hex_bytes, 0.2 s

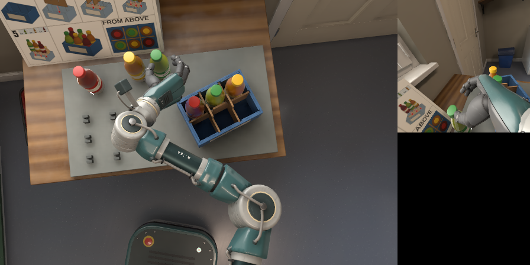R -92 937 272, -19 63 76, 97 0 24, 43, tips 15 18 124, 23 75 125, 6 76 125, -10 41 66, -21 39 60. Base. Camera 1155, 0 99 11, 100 0 0

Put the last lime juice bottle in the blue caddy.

87F7818DB8008008008D4800800800800800800800800800800800800800800800800800800
